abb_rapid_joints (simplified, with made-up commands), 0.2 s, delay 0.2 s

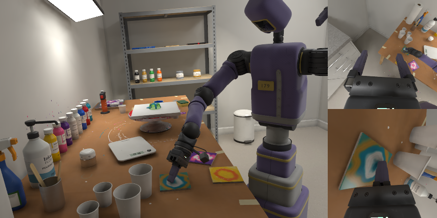R joints 62 22 -73 49 33 -35 -45, 563 -153 22, 70 2 -72, 72 2 70, 0. L joints 96 63 -26 114 -98 98 28, 367 235 481, 85 -21 -48, -25 -97 -2, 68. Torso joints 350. Camera 1080 332 448, -70 -67 -25, -67 74 -8
T_ROB_R: MoveAbsJ [61.6,21.8,-73.1,48.8,32.8,-34.6,-44.9], v10, fine, tool0;
T_ROB_R: g_MoveTo 0.0;
T_ROB_L: MoveAbsJ [95.9,63.2,-25.6,113.7,-98.4,98.4,28.0], v10, fine, tool0;
T_ROB_L: g_MoveTo 68.0;
Set_torso [350.0];

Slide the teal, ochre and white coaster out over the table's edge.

T_ROB_R: MoveAbsJ [59.0,26.5,-71.8,54.8,28.3,-37.2,-38.9], v150, fine, tool0;
T_ROB_L: MoveAbsJ [96.0,62.8,-25.9,113.5,-98.7,98.5,27.9], v10, fine, tool0;
